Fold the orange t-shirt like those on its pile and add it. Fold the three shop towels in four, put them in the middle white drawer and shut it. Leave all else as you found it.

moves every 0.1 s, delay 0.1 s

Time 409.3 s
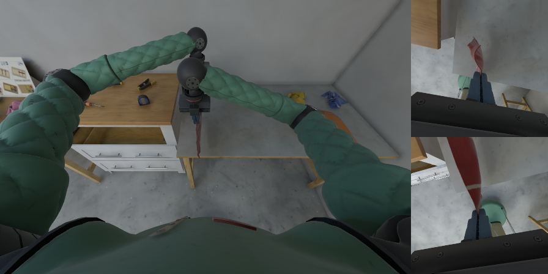C554 R495612347501600506600499500002e609607346 L495613406500600493600500500002e385573349 E500553

hold
hold
L501498499
R501500499 L502498499
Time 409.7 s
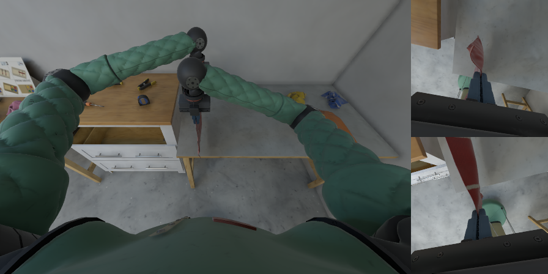C554 R495612347501600506600499500002e609607346 L495613406500600493600500500002e385573349 E500553

hold
L502498499
hold
hold
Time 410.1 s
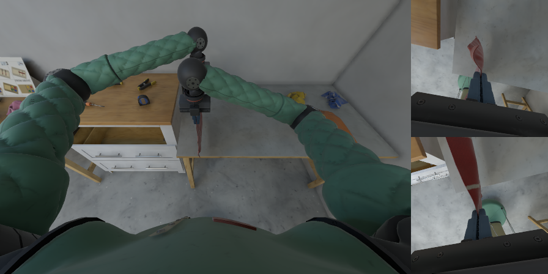C554 R495613347501600506600499500002e609608346 L496612406500600493600500500002e386573350 E500553

hold
hold
hold
hold
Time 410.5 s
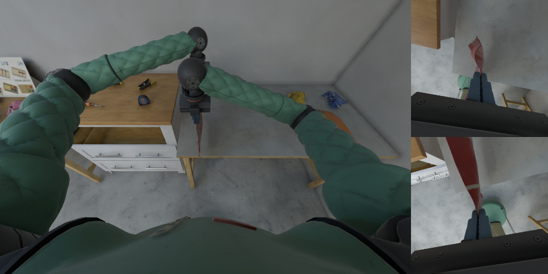C554 R495613347501600506600499500002e609608346 L496612406500600493600500500002e386573350 E500553

hold
hold
hold
hold
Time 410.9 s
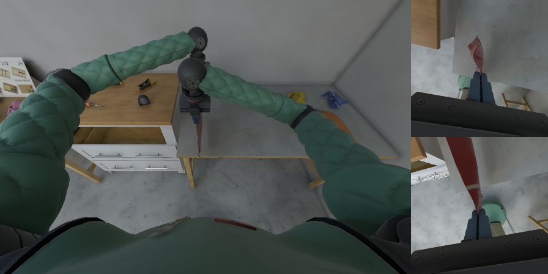C554 R495613347501600506600499500002e609608346 L496612406500600493600500500002e386573350 E500553

hold
hold
R508502498e517492498 L508502499
R516506498e529481497 L516506500
R518507499e532476497 L519508501
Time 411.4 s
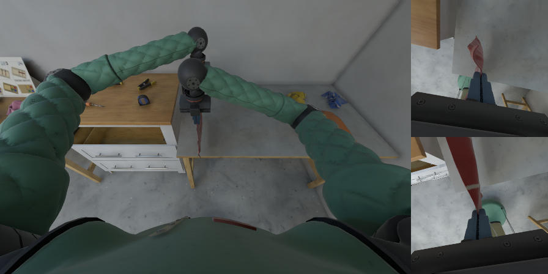C554 R497614347501600506600499500002e612606346 L497613406500600493600500500002e387573350 E500553

R516508499499500501500e528478496 L516508501
R512508499e522484495 L512508500
R509508498e517489495 L509508500
R506508498e513491496 L506508500
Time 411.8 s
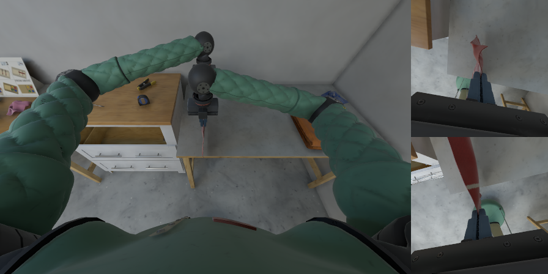C554 R503617347500600505600500500002e622596344 L503617407499600493600501500002e392575352 E500553

R504508499e511492497 L504508500
R503508499e509492498 L503509499
R501509499e506493499 L502509499
R499509498500500499500e500491502 L499509499500500498500
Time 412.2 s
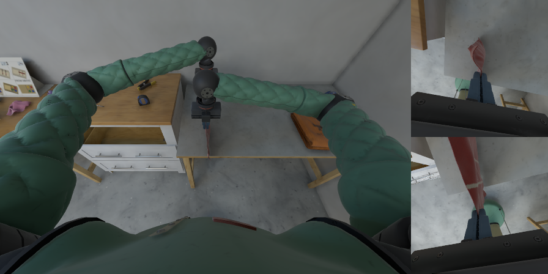C554 R505622347500600505600500500002e627592343 L506621407500600493600500500002e394577353 E500553

R496508499500500497500e497491505 L496508499500500497500
R493509499500501497500e492486508 L493509499500500497500
R490510499500501497500e490482510 L490509499500500497500
R488510499500500497500e485489510 L488511499500500496500
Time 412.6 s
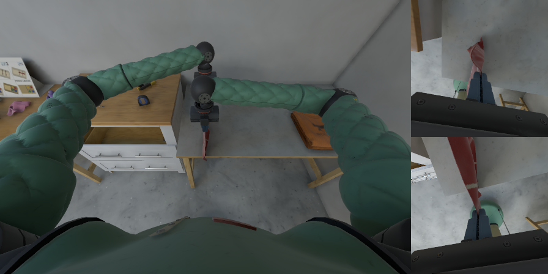C554 R504626347503600505600497500002e626587346 L504626407503600493600497500002e392580351 E500553

R487511498500500497500 L487511499501500496500
R486513498500500497500 L486513498500499497500
R485513499501500497500 L486513498500499497500
R483516499501500496500 L483515499500500497500
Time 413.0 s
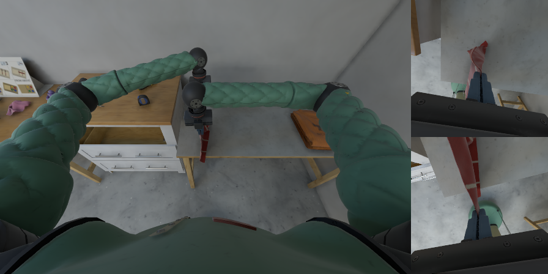C554 R499632347508600505600492500002e619585350 L499632407508599493600492500002e386584347 E500553

R481517499500500496500 L481517499500500496500
R479518499500500497500e474502509 L479518499500500496500
R478519499500500497500e472489512 L478519499500500496500
R478518499500500497500e471491511 L478519499500500497500
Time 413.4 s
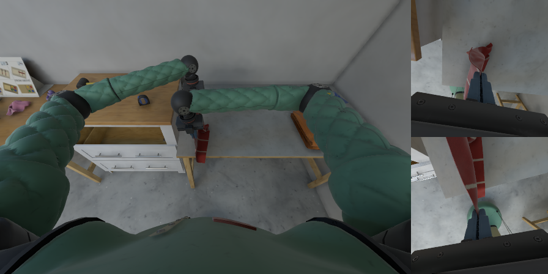C554 R491640347513599505599487500002e608587353 L491639407513599493599487500002e378589342 E500553

R479518499500500497500e472503507 L479518499501500497500
R480519498e475510504 L480519498
R481518498e478512502 L481518499
R481518499e480513501 L482518499
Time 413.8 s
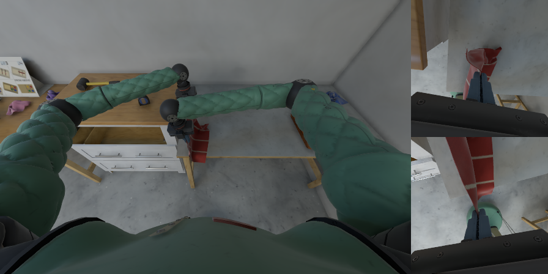C554 R481649347518598505598482500002e596586357 L482648407517598493598483500002e371593335 E500553

R481519499e478515500 L481519499
R480519499 L480519499
R480519499 L479519499
R480519499 L480519499
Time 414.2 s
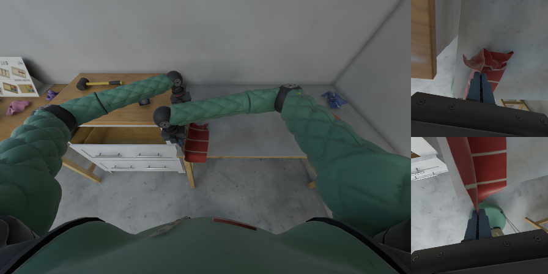C554 R472658347517598505598483500002e587592358 L473657407517598493598483500002e365596331 E500553

R481519499 L482518499e496506494
R489511499 L489510499e499503498
L497502499
hold
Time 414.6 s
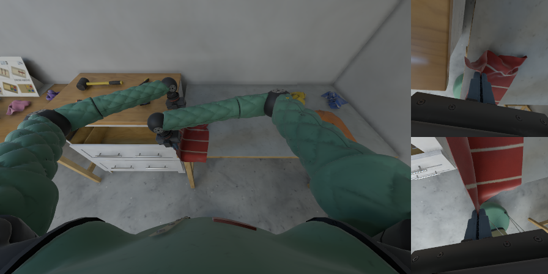C554 R465665347518598505598482500002e580597357 L466665407517598493598482500002e362597327 E500553

hold
hold
hold
R500499499
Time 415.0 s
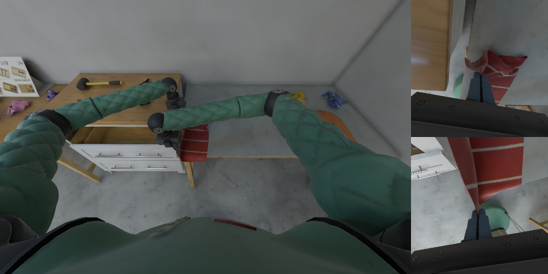C554 R465665347517598505599483500002e580597357 L465665407517598493599483500002e362597327 E500553

hold
hold
hold
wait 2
R513485502500500501500 L513485502500500501500
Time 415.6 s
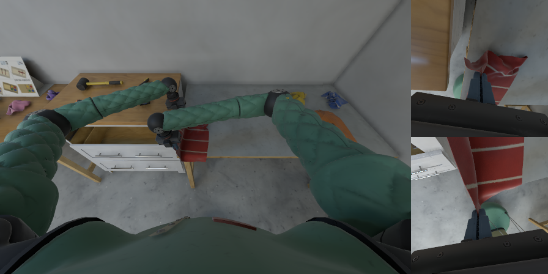C554 R465665347517598505599483500002e580597357 L465665407517598493599483500002e362597327 E500553

R525471506500500502500 L525471506500500502500
R531466507500500503500 L532465507500500503500
R530468506500500502500e532480500 L531467506500500503500
R529469505500500502500 L529468505500500503500
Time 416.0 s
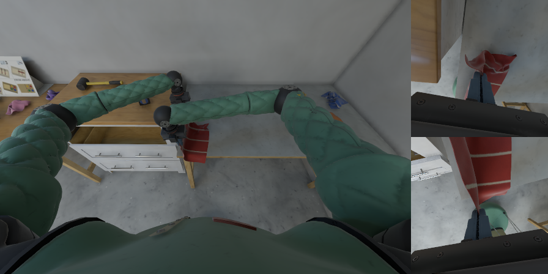C554 R473656349514599505599486500002e591592357 L474656410515599493599485500002e368595333 E500553

R528470504500501502500 L528471504500500503500e528488522
R528473502500501503500 L528473503500500503500
R529475501500500503500 L529474502500500503500
R532475500500500502500 L532474500500499502500
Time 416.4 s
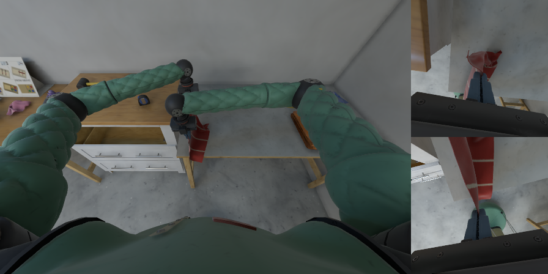C554 R485644351510599505599490500002e605584355 L485644412510599493599490500002e377589341 E500553

R534476499500500502500 L535475499500500502500
R536476498500500502500 L536475499500500502500
R537476498500500502500 L538476499500500503500e537490519
R537476499500500502500 L538477498e538488519
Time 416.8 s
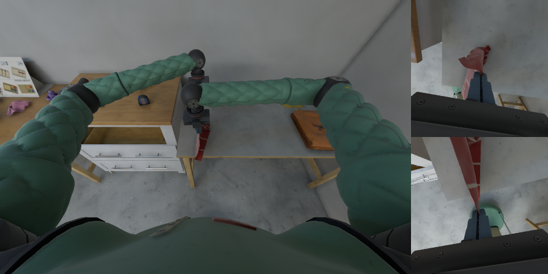C554 R499634351506600506600494500002e621579350 L499633412507600493600493500002e389585348 E500553

R536479499500500502500e539486481 L536478499501500502500
R532482499500500502500 L531480499501500502500
R526484499500500502500 L526483499500500502500
R519488499500501502500 L519488498500500502500
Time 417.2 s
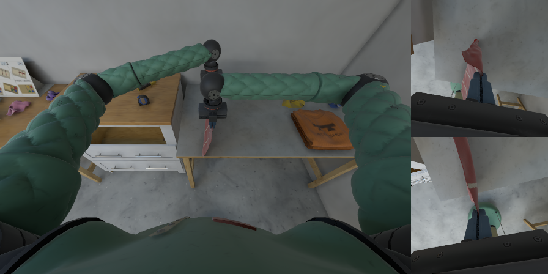C554 R514625351503600506600497500002e637573342 L514624412503600493600497500002e401579355 E500553

R511492498 L511492499500500502500
R502497499500500499500 L503498499500500500500
R496502500500500498500 L497503499500499498500
R493508499500500497500 L492507499500499496500
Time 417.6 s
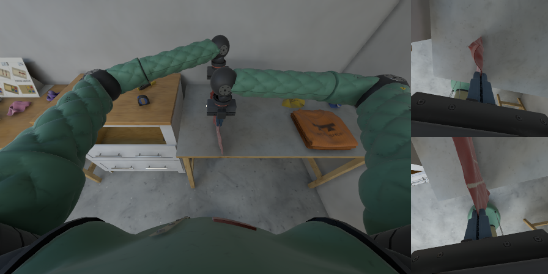C554 R520622352501600506600499500002e643571338 L520621412501600493600499500002e407577358 E500553

R491511499500500496500 L491510499500500496500
R490513498500500496500 L491512498500500497500
R489513498500500497500 L490514498500500497500
R489514499500500497500 L488514499500500496500
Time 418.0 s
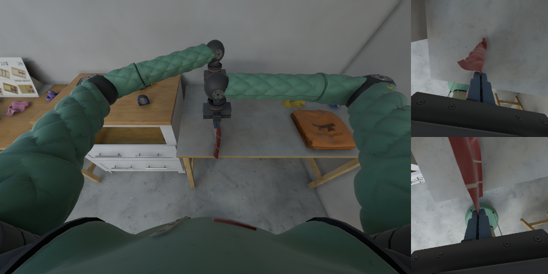C554 R517627352507600505600493500002e638573341 L518626412506600493600494500002e404582355 E500553

R487514499500500497500 L487513499500500496500
R484513499500500497500 L484512499501500497500
R481511499501500497500 L481511499501500497500e487508493
R478511499501500497500 L478511499e485507492
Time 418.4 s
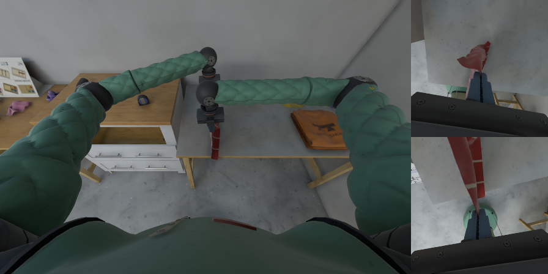C554 R511633352511599505599489500002e630577345 L512633412511599493599489500002e397587352 E500553

R475511498500500498500 L475512498500500498500e484509491
R473511499500500498500e470507512 L474512498500500497500e483510490
R472511499500500498500e468507512 L473511499
R473513499500500498500e467508511 L472512499500500498500
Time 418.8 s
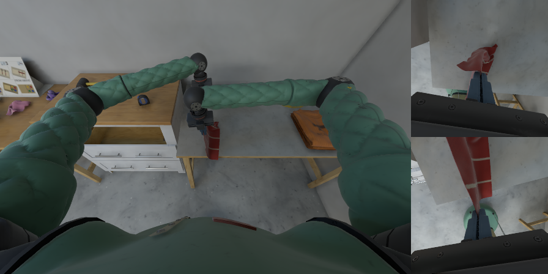C554 R502639352514599505599486500002e618580351 L502638412515599493599485500002e388589347 E500553

R475514498500500498500e469510509 L474514499500500498500
R476514499 L475514499
R477514499 L478514499500500499500
R478516498 L479516498
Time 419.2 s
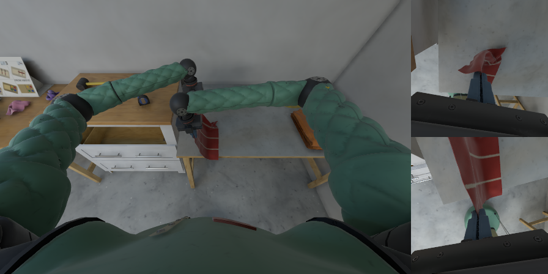C554 R490645352517598505598483500002e606583355 L490645412517598493599483500002e379592341 E500553

R478516499501500500500 L478516499
R478517499 L478516499
R478518499 L478518499
R478519499 L478519499
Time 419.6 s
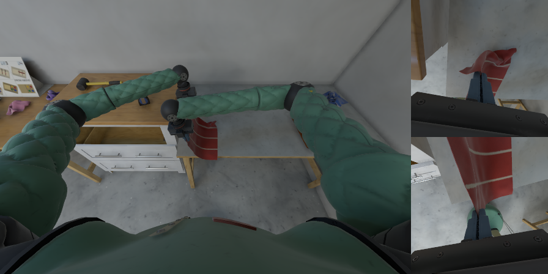C554 R480653352518598505598482500002e595589357 L480652412518598493598482500002e372595336 E500553

R479519499 L479519499e494506493
R479520499 L479520499
R480519499 L481518499
R488511498 L488511499
